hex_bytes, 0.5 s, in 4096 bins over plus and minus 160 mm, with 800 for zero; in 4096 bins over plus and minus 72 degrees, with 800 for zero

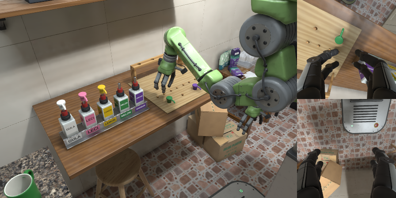R 553 870 929, 0 100 0, -85 0 -53, 126, tips 18 -74 147, 18 74 147, -18 74 147, -18 -74 147. L 53 560 889, -17 98 9, -52 -1 -86, 40, tips 18 28 147, 18 -28 147, -18 -28 147, -18 28 146. Base. Camera 1584, -2 58 81, 100 3 0

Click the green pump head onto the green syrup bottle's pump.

7FC7FD80280080080000080080080080080080080080080080080080087A6D49EC80880A80EAEE800800800800800800800800800800800800800800800
